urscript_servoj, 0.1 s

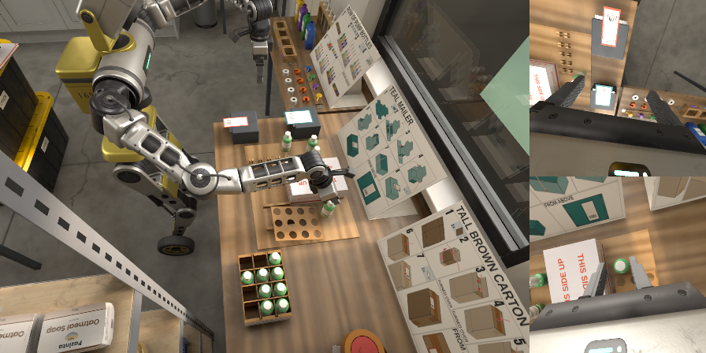R joints 70 39 -63 53 -114 62 7, 673 -355 149, 51 3 -86, 7 -100 0, 41. L joints 104 28 -90 92 -77 96 -116, 455 97 294, 0 0 -100, 0 100 0, 110. Torso joints 446. Base. Camera 388 -794 948, 7 54 -84, 100 -7 4
servoj([1.2274, 0.6817, -1.1019, 0.9333, -1.9962, 1.0781, 0.1283]) # right
rq_move(161) # right
servoj([1.8186, 0.4929, -1.5705, 1.6010, -1.3485, 1.6805, -2.0197]) # left
rq_move(0) # left
set_torso([0.446])
set_base([0.000, 0.000, 0.0000])

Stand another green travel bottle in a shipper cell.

servoj([1.2200, 0.6780, -1.1024, 0.9237, -1.9961, 1.0672, 0.1237]) # right
set_base([0.000, 0.000, -0.0002])
